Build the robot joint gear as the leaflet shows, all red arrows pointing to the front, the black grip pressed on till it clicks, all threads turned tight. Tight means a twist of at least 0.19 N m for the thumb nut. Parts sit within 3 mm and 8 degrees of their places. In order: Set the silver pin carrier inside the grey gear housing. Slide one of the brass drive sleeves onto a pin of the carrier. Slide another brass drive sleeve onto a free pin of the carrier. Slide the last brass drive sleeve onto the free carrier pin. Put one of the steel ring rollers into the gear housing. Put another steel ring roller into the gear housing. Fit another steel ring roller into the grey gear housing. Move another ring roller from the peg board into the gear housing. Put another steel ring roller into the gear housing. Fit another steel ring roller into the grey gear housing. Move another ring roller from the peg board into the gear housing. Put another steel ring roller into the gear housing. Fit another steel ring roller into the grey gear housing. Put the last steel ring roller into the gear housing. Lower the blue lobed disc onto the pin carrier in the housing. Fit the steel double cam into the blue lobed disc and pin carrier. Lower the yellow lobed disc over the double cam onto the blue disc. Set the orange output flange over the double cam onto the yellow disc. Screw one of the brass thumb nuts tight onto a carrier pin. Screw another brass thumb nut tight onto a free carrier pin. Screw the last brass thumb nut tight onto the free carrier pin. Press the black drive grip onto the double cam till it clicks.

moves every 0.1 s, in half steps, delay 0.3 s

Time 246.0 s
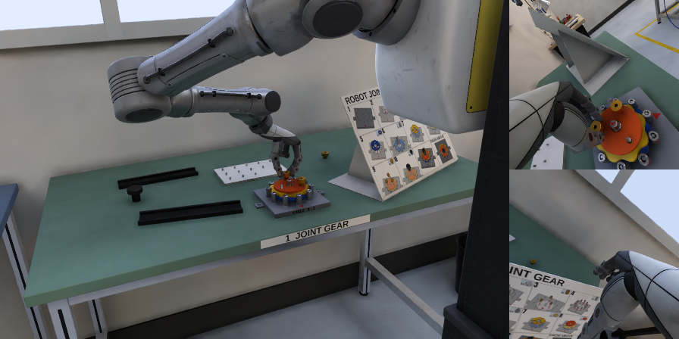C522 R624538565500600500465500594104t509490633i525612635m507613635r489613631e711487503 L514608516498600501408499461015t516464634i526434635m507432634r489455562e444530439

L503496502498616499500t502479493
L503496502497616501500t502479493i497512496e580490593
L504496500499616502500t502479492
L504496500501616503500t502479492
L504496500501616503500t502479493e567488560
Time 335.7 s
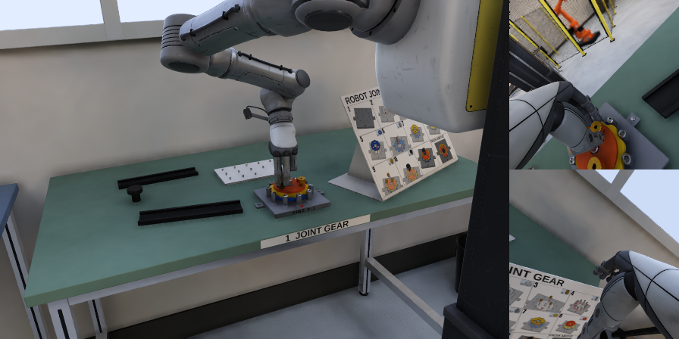C522 R624538565500600500465500594104t509490633i525612635m507613635r489613631e711487503 L510608504501600500499500600015t516465633i526434635m507433635r488454560e462516471

L501496498501536503500t501481493
Lt501481493
Lt501481493
L501496498500500500500t500481493
Lt500481493
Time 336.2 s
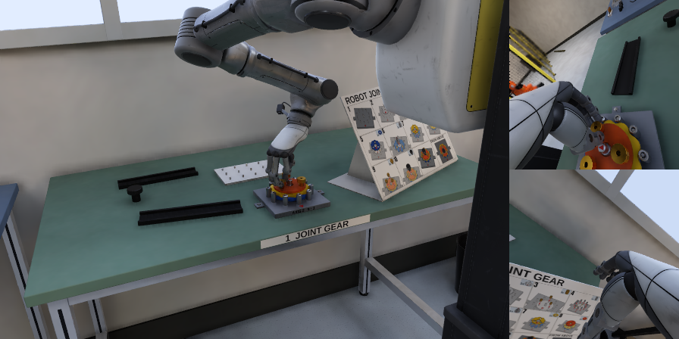C522 R624538565500600500465500594104t509490633i525612635m507613635r489613631e711487503 L511608504500600500562500579015t516465633i526434635m507433635r488454560e470514478

Lt500488496i499507498m500507497
L501494498t500498500i500501500m500501500
L501494498500498500500t500501500i500499500m500499500
L499492497
L499492497501480498500t500501499i499500499m500500499
L498492499503438499500t500501500i499500500m500500499e487502490
L497494498500402500500t500502500i500499499m500499499e477506480
